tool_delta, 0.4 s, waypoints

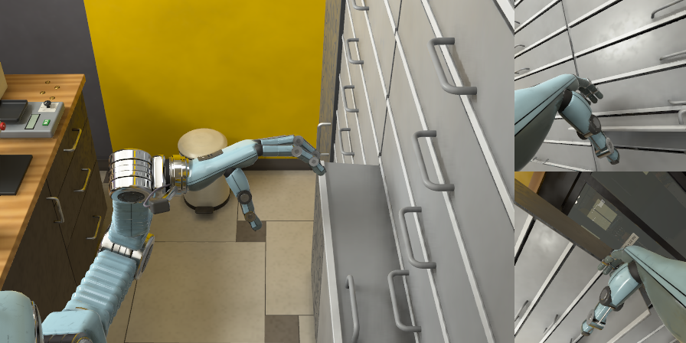R 68 600 252, 24 -4 97, 97 7 -24, 108, tips 16 23 126, 25 155 127, 7 155 127, -11 156 122, -28 156 103. L 35 700 792, 63 74 -24, -75 51 -42, 108, tips 16 -23 126, 25 -155 127, 7 -155 127, -11 -156 122, -28 -156 103. Camera 2363, -1 64 77, 100 1 0

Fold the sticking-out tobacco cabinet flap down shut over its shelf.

R500500500 L474496539494476521500
